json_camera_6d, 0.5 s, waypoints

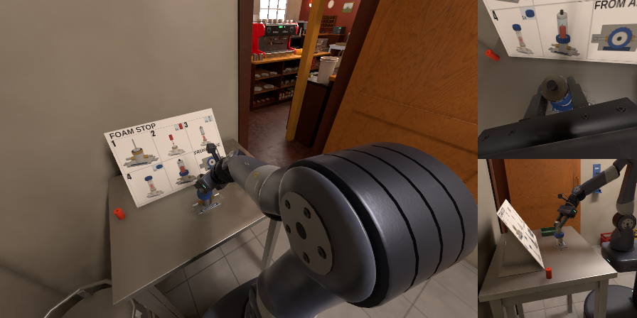R -133 83 627, -59 29 75, 56 -52 65, 36. Camera 580, 0 -78 -63
{"arm": {"position": [-0.133, 0.083, 0.627], "rotation": [-0.577, -0.804, -0.141, 0.562, -0.517, 0.646], "gripper": 0.036}}

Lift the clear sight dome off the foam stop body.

{"arm": {"position": [-0.133, 0.077, 0.622], "rotation": [-0.578, -0.804, -0.142, 0.560, -0.517, 0.647], "gripper": 0.026}}
